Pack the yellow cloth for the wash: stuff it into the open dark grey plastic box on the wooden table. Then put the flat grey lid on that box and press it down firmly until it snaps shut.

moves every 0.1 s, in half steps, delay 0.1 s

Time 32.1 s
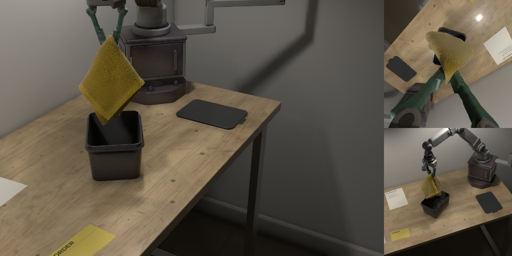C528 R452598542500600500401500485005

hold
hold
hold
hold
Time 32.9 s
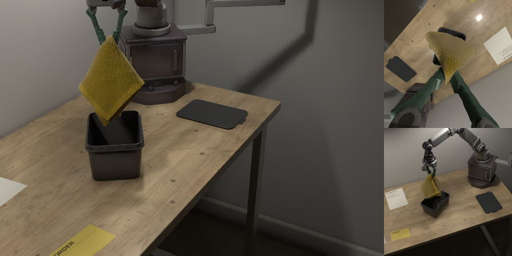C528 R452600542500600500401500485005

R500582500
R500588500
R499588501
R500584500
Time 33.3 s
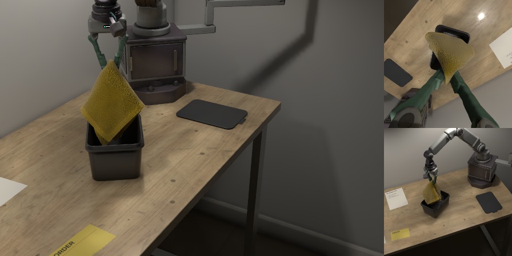C528 R452617542500600500401500485005

R500582500
R500584500
R500584500
R500582500
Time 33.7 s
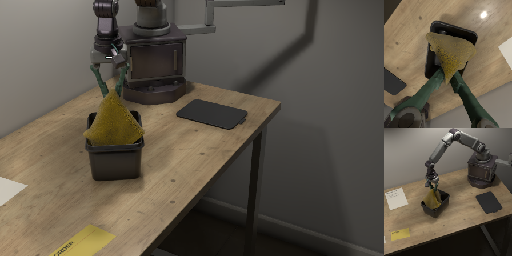C528 R452635542500600500401500485005

R500582500
R499582501
R500582500500502500500
R500582500
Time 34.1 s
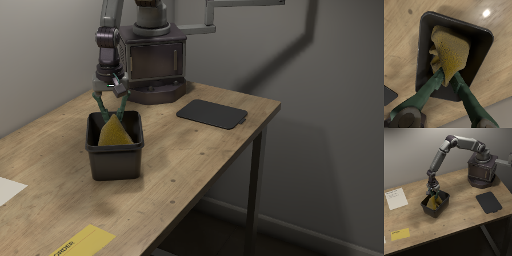C528 R452653543500600500401500485005

R500580500
R500566500
R500546500
R500526500
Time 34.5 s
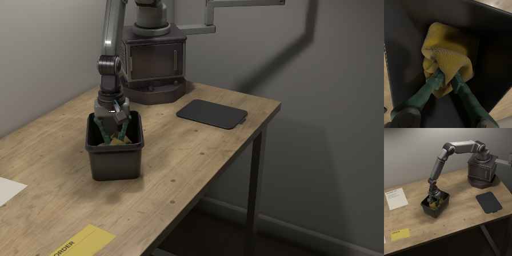C528 R452670543500600500401500486005

hold
hold
hold
hold
R499506501501500501524
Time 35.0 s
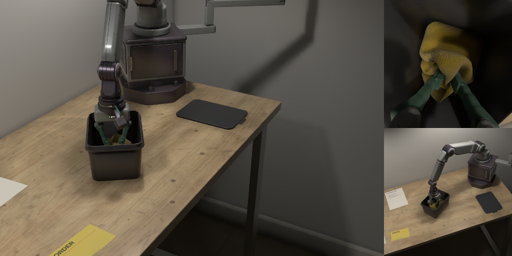C528 R452672542500600500401500486005

hold
hold
R503508503
hold
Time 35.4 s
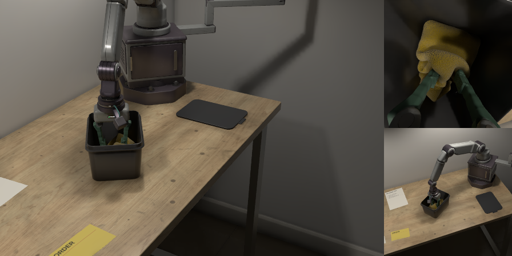C528 R451672542500600500401500486029

hold
R503484503
R503454503
R503422503
R503396503
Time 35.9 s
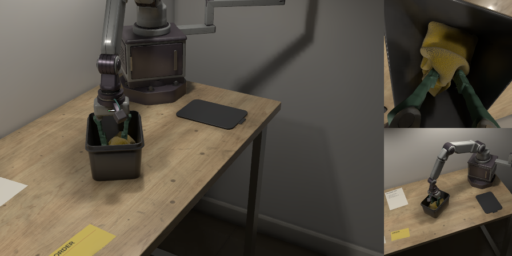C528 R452665542500600500401500486029

R506382506500498500500
R516384515
R542414541504496501500
R566450567509496503500
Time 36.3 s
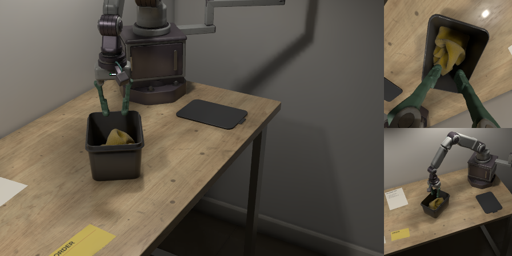C528 R453644544500600500401500485029

R582484582510494501500
R587506588510494501500
R589514589510494501500
R587514591510494501500
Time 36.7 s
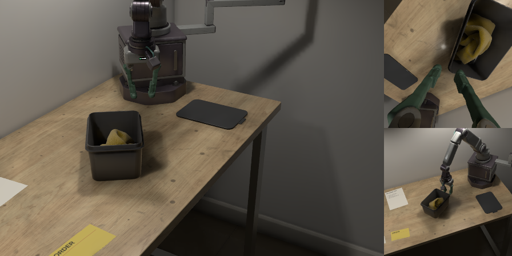C528 R469639560498600505402499481029

R587516591510494501500
R587516588510494501500
R587518588510494501500
R587522588510494501500
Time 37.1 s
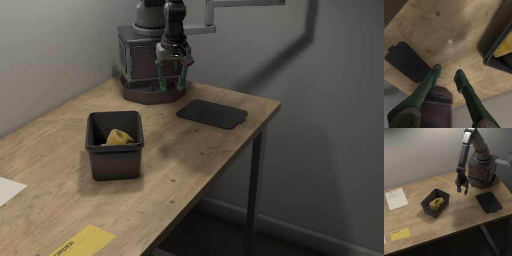C528 R490642581496599512403499476029

R584534585508494500500
R582546582507496499500
R577560578507498499500
R573572571506498500500
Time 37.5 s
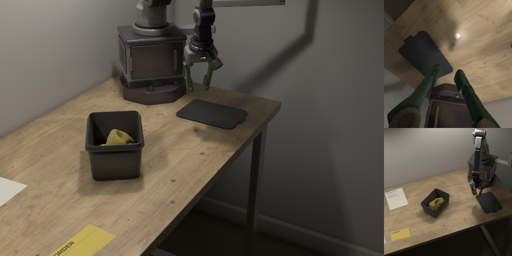C528 R508650599494598517404499472029

R566576564503498500500
R559572557503498500500
R546558545
R531542531
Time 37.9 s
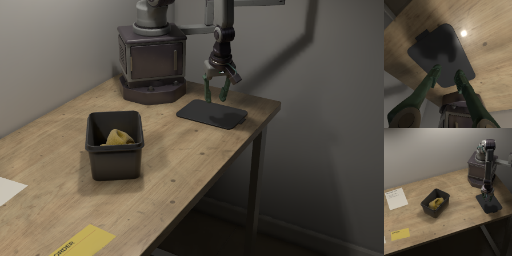C528 R521665612493598519405499470029

R517522514
R507508504
hold
hold
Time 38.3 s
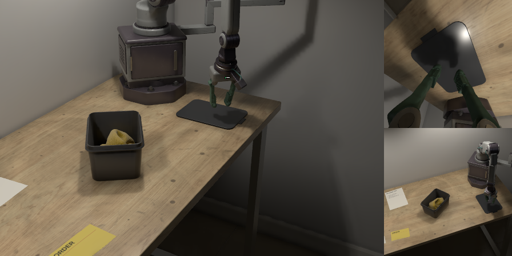C528 R525669615494598519405500470029

R501514499500500500530
R503530500
R503534500
R503528500
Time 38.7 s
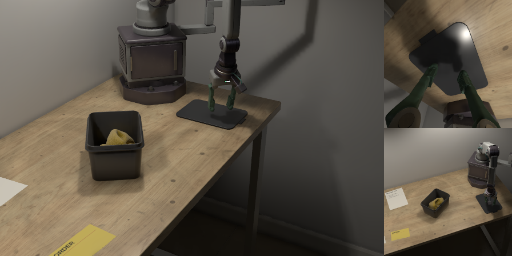C528 R525673615493598520405500470054

R501524499
R500522500
R500514500
R500508500
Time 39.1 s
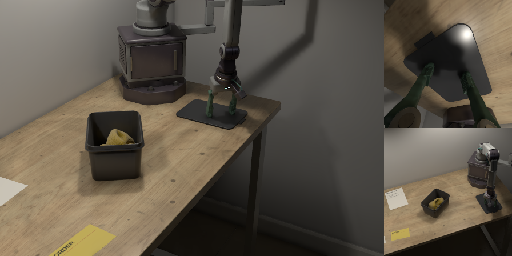C528 R525678615494598520405500470059

hold
hold
R510508479499500499500
R519508455496500499500
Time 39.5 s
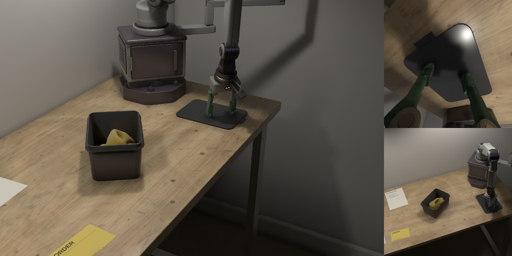C528 R525678615494598520405500470059

R525508435491500497500
R526508428489502497500
R527508423487502496500
R527508426487500496500
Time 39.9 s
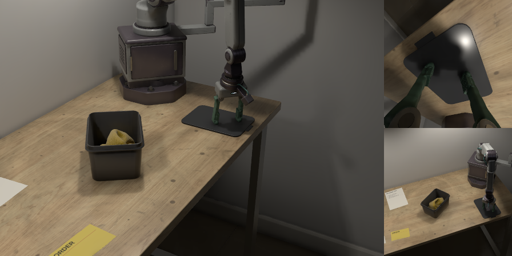C528 R530678601496599514404500470059

R522508440489500497500
R516504457491500497500
R508490477496502499500
R503476491497506500500
